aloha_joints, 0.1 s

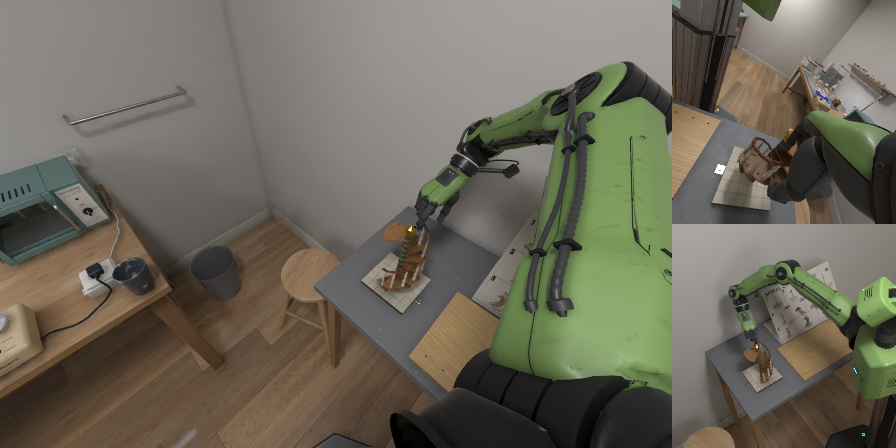R joints -57 123 62 79 45, 424 -473 232, 0 6 -100, -1 100 6, 35, tips 15 13 124, 15 81 126, 6 43 74, -10 40 66. Torso joints 755. Base. Head -29 46. Camera 121 -39 712, 61 -33 -72, -48 -88 0
[-0.999, 2.142, 1.085, 1.371, 0.780, 0.36, 0.015, 0.013, 0.124, 0.015, 0.081, 0.126, 0.006, 0.043, 0.074, -0.010, 0.040, 0.066, 0.755, 0.000, 0.000, 0.000, -0.499, 0.801]

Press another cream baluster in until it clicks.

[-1.016, 2.163, 1.045, 1.431, 0.771, 0.36, 0.015, 0.013, 0.124, 0.015, 0.081, 0.126, 0.006, 0.043, 0.074, -0.010, 0.040, 0.065, 0.755, 0.000, 0.000, 0.000, -0.498, 0.801]
